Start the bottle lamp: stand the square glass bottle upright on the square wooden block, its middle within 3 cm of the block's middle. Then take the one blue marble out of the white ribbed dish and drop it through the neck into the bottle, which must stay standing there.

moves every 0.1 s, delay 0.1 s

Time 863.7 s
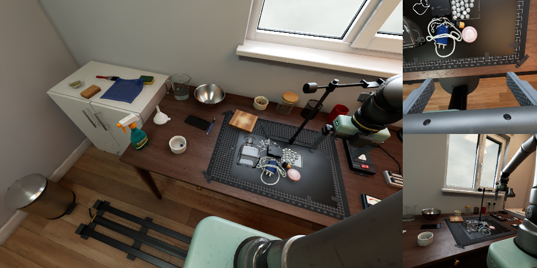C552 R607614322500600500595500469110e555520257

hold
R496503503499500500500
R489508508498499500500
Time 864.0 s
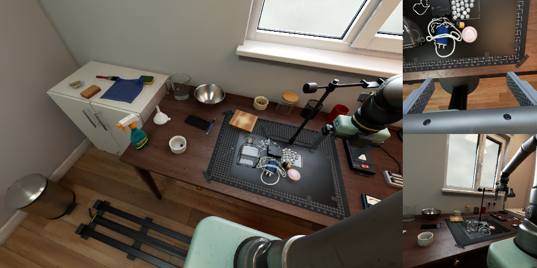C552 R607614322500600500595500469110e555520257

R479515515497499501500
R470520520496499502500
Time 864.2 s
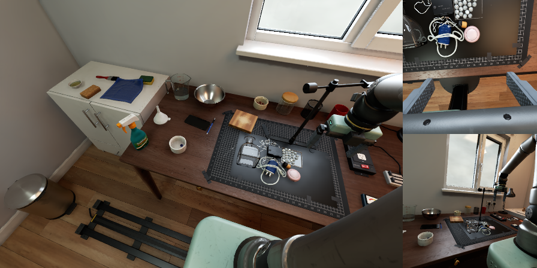C552 R603617324500600498595500470110e555520259

R465524525495499502500
R464526526494499501500
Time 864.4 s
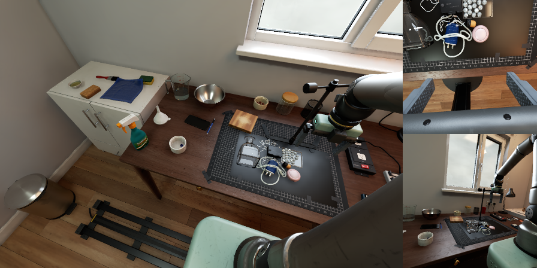C552 R596621329498600494596500471110e557520262

R463526527494498501500
R462526526495498502500
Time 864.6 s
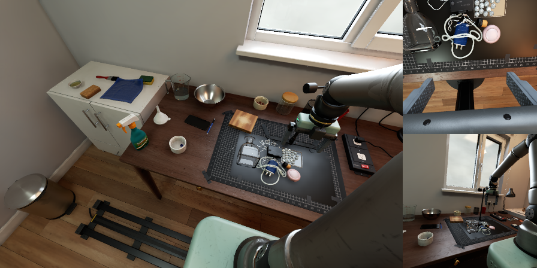C552 R588627335498599489596499472110e560522268

R462526526495498502500
R463526526495499502500
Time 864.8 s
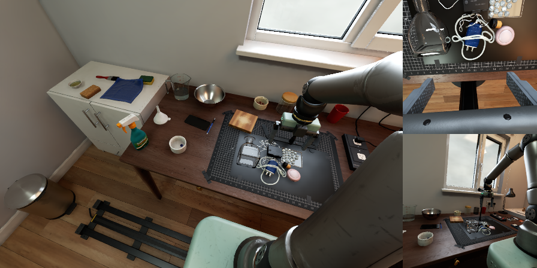C552 R580633341496599485596500473110e562524275

R463525526495499502500
R465524525495498502500
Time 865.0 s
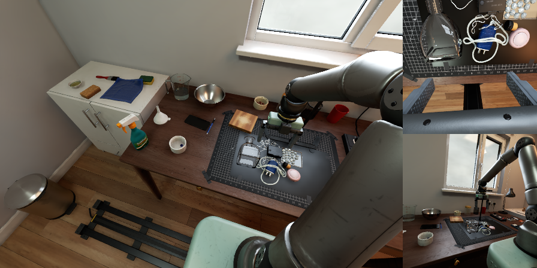C552 R571639347495598481597500474110e564528283

R472520520496499501500
R480515514497499501500
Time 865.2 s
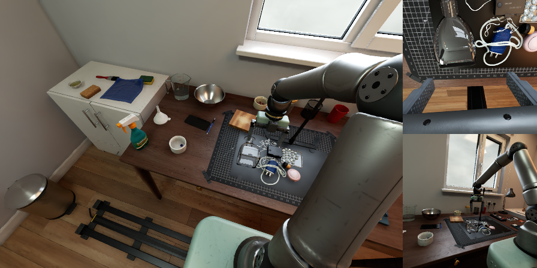C552 R564644352494597477597500475110e564532291

R488508508
R495503504
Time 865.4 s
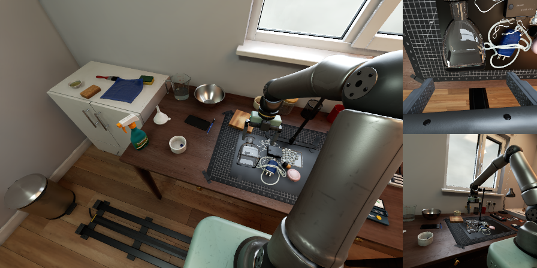C552 R560647355494597475597500476110e564535297

hold
hold
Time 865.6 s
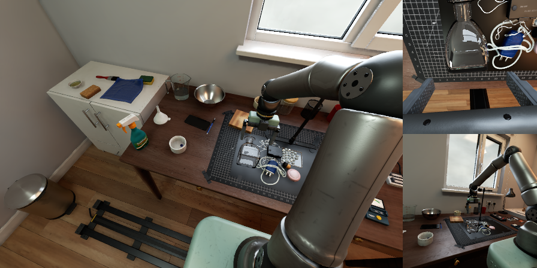C552 R560647355494597475597500476110e564536298

R500501500499500500500
R500508502497500501500
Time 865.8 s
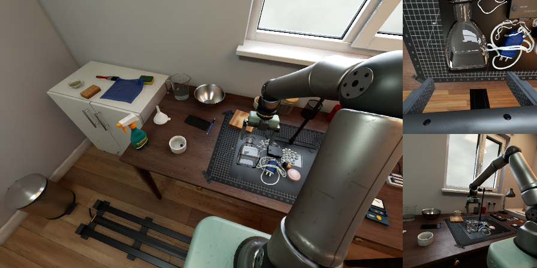C552 R560647355494597475597500476110e564536298

R500518505494501502500
R500529507491501502500
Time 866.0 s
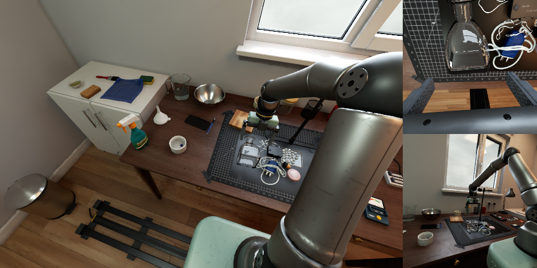C552 R560650356493596472597500476110e565537300

R500537508488501503500
R499539505487500503500
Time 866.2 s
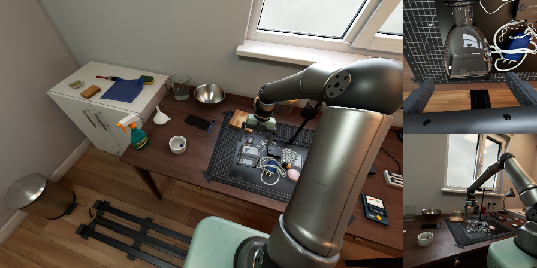C552 R560657358491593465597500475110e566543306

R499537501489500503500
R499532498491500502500e509532523
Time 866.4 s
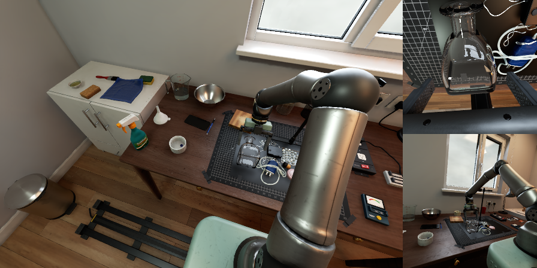C552 R559665358489589456597500475110e568552315

R500529497492500502500
R500524497494500502500
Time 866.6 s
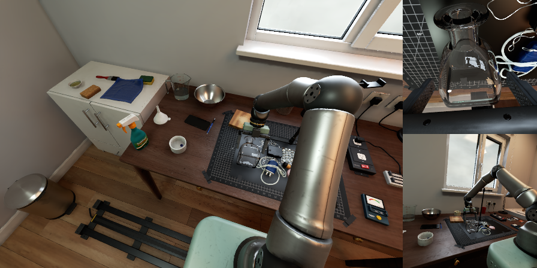C552 R559672358487585450597500475110e570559320

R499518498495500502500
R499510499
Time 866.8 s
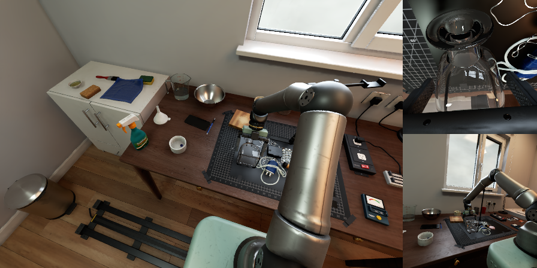C552 R559677357486583446597500475110e571565323

R500503500499500500500
hold
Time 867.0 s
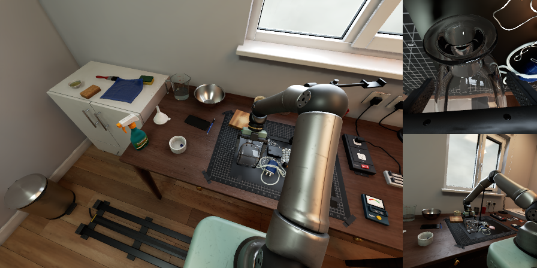C552 R559679357485582444597500475110e572567325

R500500500500500500470
hold
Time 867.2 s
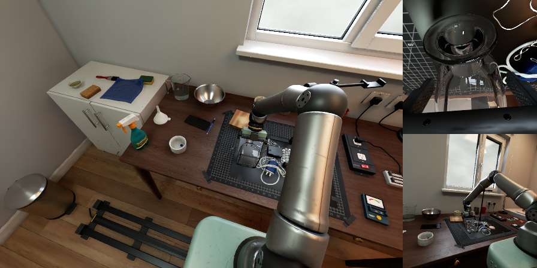C552 R559679357485582444597500475108e572568325

hold
hold
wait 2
